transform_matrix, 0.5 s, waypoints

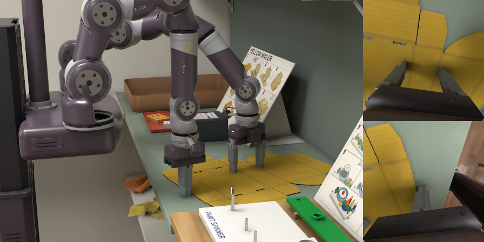R 292 -188 16, -1 0 -100, -96 -29 1, 0. L 503 -42 15, 0 1 -100, 96 28 0, 81. Base. Camera -5 -1613 584, 19 95 -26, 98 -21 -2
right matrix: 0.290 -0.957 -0.010 0.292 -0.957 -0.290 0.001 -0.188 -0.003 0.009 -1.000 0.016; gripper: 0.000
left matrix: -0.284 0.959 -0.003 0.503 0.959 0.284 0.012 -0.042 0.012 0.000 -1.000 0.015; gripper: 0.081
base: 0.000 0.000 0.000

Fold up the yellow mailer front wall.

right matrix: 0.284 -0.959 -0.008 0.292 -0.959 -0.284 0.001 -0.188 -0.003 0.008 -1.000 0.006
left matrix: -0.283 0.959 0.004 0.502 0.959 0.283 0.011 -0.042 0.009 0.007 -1.000 0.010
